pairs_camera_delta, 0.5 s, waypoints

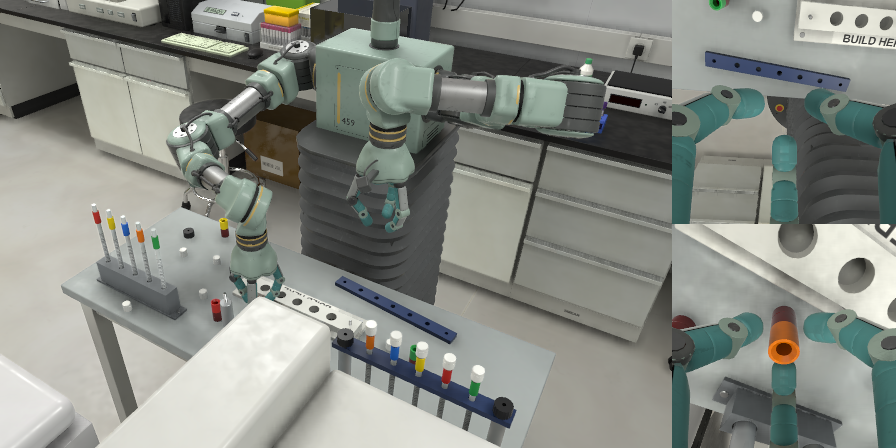R -161 159 1151, -1 82 57, 86 30 -42, 31, tips 0 -24 146, 20 12 146, -20 12 147. L 81 -10 982, -1 82 57, -100 3 -6, 31, tips 0 24 147, 20 -11 146, -20 -11 146. Base. Camera 831, 1 -82 -57

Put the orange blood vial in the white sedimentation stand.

R: position x=+0 y=+0 z=+0 grip=-17 thumb thumb_x=+0 thumb_y=+10 thumb_z=+0 index index_x=-7 index_y=-4 index_z=+0 middle middle_x=+7 middle_y=-5 middle_z=+0 | L: position x=+0 y=+0 z=+0 grip=-1 thumb thumb_x=+0 thumb_y=+0 thumb_z=+0 index index_x=+0 index_y=+0 index_z=+0 middle middle_x=+0 middle_y=+0 middle_z=+0 | base forward=+0 left=+0 turn_left=+0.0
